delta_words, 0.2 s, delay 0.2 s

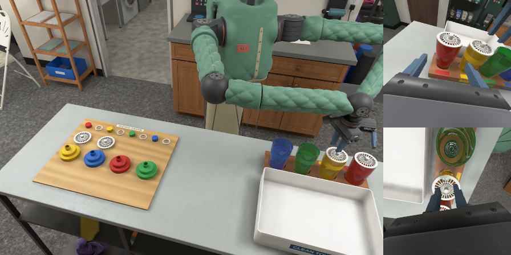R 587 782 753, 0 100 0, -16 0 99, 30. L 739 834 819, -24 34 -91, -97 0 25, 92. Base. Camera 987, 1 67 74, 100 -1 0

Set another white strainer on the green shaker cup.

R left 92 up 9 away 17 ccw 1 open 5 L left 1 B500500500
